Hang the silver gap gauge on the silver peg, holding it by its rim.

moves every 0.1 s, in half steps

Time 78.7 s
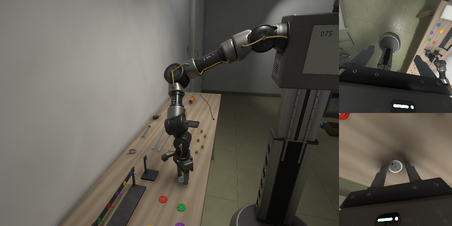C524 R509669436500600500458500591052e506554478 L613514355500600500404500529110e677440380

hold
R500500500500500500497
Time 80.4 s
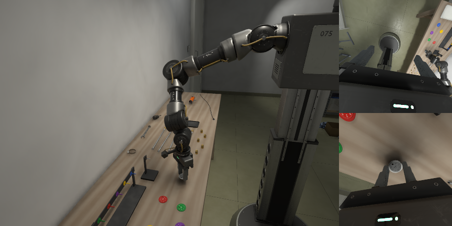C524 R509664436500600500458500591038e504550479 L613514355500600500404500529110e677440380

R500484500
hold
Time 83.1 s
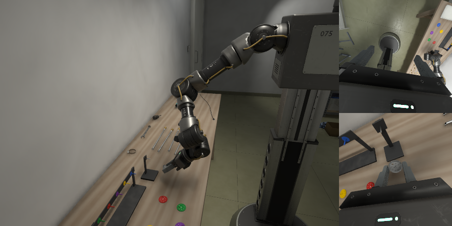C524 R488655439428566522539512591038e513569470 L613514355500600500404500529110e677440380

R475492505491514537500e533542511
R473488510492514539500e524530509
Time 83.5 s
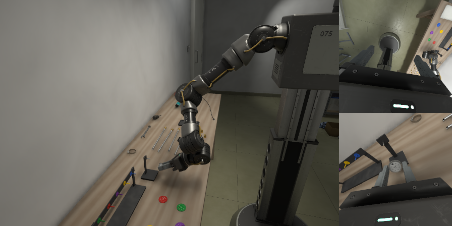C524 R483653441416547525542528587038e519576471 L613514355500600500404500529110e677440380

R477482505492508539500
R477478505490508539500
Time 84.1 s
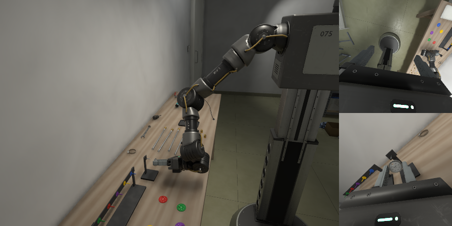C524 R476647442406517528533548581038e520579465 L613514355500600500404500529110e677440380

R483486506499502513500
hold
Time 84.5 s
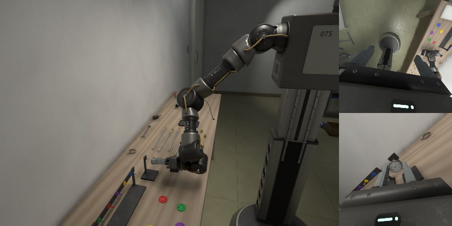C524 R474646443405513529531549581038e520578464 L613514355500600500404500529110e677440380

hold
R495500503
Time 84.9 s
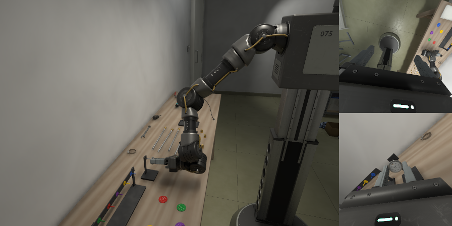C524 R473646443405513528531549581038e520578464 L613514355500600500404500529110e677440380

R486502503
R488500502
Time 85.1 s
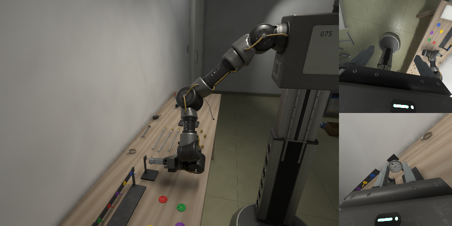C524 R471646444405513528531549581038e519577463 L613514355500600500404500529110e677440380

R491500504
R489500504
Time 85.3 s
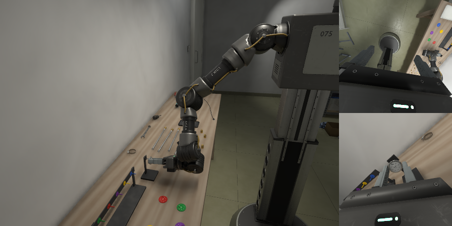C524 R470646444405513528531549581038e519577462 L613514355500600500404500529110e677440380

R487502505
R484502503
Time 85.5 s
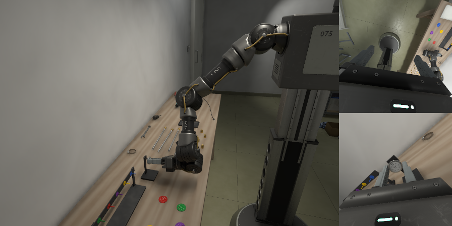C524 R469646445405513528531549581038e518576461 L613514355500600500404500529110e677440380

R485502505
R486502503
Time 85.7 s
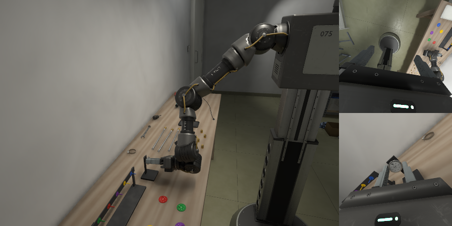C524 R467647445405513528531549581038e518576460 L613514355500600500404500529110e677440380

R489502504
hold
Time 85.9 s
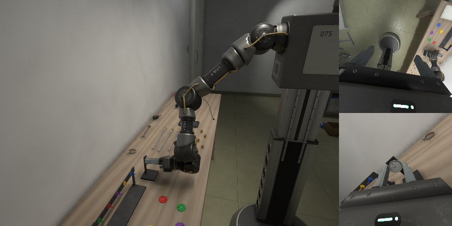C524 R466647445405513528531549581038e517575460 L613514355500600500404500529110e677440380

hold
hold
R500500500500500500515
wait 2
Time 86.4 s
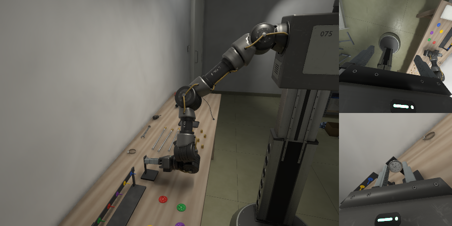C524 R466647445405513528531549581038e517575459 L613514355500600500404500529110e677440380

hold
hold
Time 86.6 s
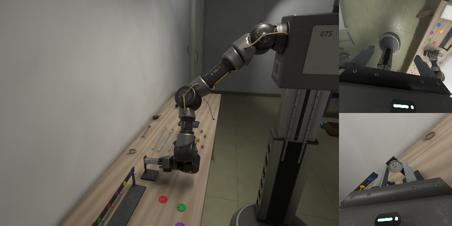C524 R466647445405513528531549581047e517575459 L613514355500600500404500529110e677440380

hold
R504498499500500500503
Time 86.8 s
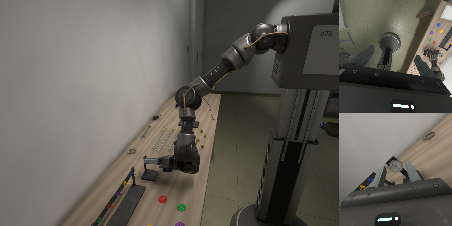C524 R466647445405513528531549581056e517575459 L613514355500600500404500529110e677440380

R512498498
R523496493500500500509
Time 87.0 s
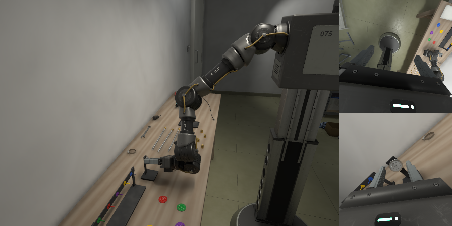C524 R467647445405513528531549581063e517575460 L613514355500600500404500529110e677440380

R540494487
R552492485500500500507
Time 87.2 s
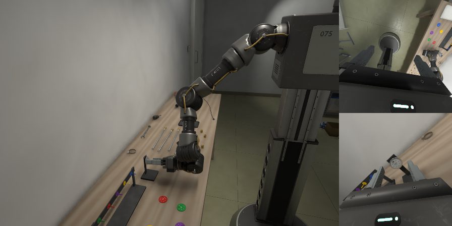C524 R472646444405513529531549581071e519577462 L613514355500600500404500529110e677440380

R558492484
R556492484500500500503
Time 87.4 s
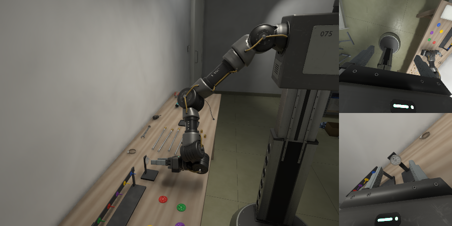C524 R477645442405514529532549581075e521579465 L613514355500600500404500529110e677440380

R544492487
R529494492
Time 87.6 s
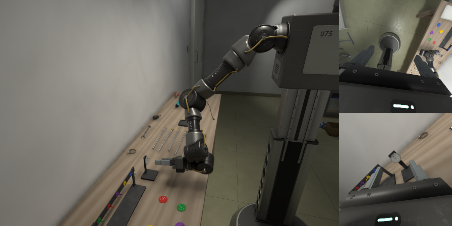C524 R481645441405514529532549581075e523581467 L613514355500600500404500529110e677440380

hold
hold
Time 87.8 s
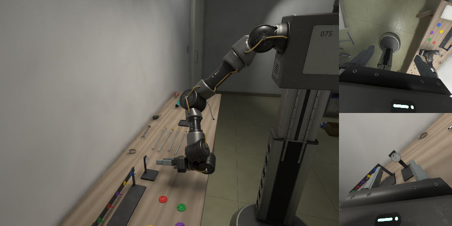C524 R482644440405514529532549581075e523581468 L613514355500600500404500529110e677440380

R500500500
hold
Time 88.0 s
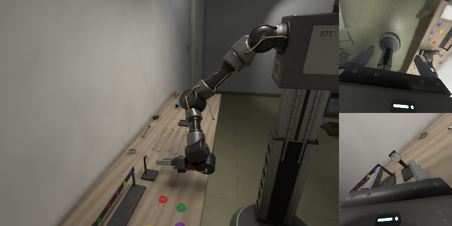C524 R482645440405514529531549581075e523581468 L613514355500600500404500529110e677440380

hold
hold
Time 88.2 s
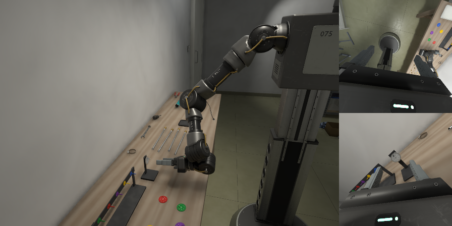C524 R482645440405514529531549581075e523582468 L613514355500600500404500529110e677440380

hold
hold
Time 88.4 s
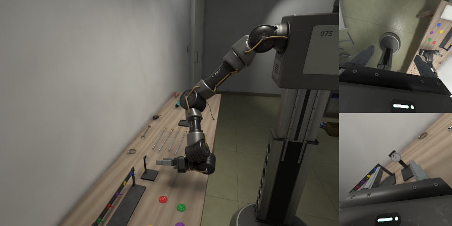C524 R482645440405514529531549581075e523582468 L613514355500600500404500529110e677440380

done
